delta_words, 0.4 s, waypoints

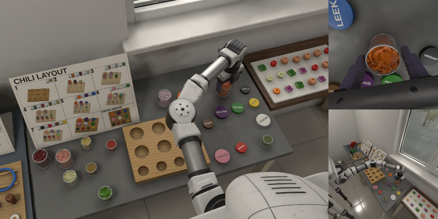R 290 1111 841, 0 100 1, 83 -1 56, 61. Base. Camera 1165, 2 84 54, 100 -3 0

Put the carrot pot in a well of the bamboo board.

R left 4 up 6 near 3 tipaway 0 close 19 B500500500
